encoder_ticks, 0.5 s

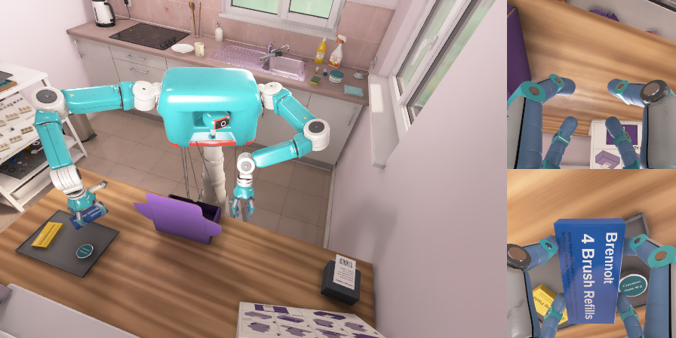R joints 64 88 -83 100 94 -67 31, 407 -486 967, -1 -2 -100, 99 -11 -1, 78, tips 0 -47 123, 44 0 123, 0 45 123, -45 0 123. L joints 86 42 -93 114 58 -68 46, 459 105 980, 42 -6 -91, -54 79 -29, 47, tips 0 30 123, 30 0 123, 0 -31 123, -31 0 123. Torso joints 533. Base. Camera 1027 -19 1840, -67 17 -72, 15 98 10
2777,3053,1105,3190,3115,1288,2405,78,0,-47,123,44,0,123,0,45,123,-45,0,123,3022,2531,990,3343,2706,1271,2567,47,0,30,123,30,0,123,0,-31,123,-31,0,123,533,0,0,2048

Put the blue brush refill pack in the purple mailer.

2793,3088,1127,3491,3031,1255,2901,64,0,-40,123,32,-4,121,-2,32,121,-30,-4,120,3022,2531,990,3344,2706,1271,2568,47,0,30,122,30,0,122,0,-30,122,-31,0,123,533,0,0,2048
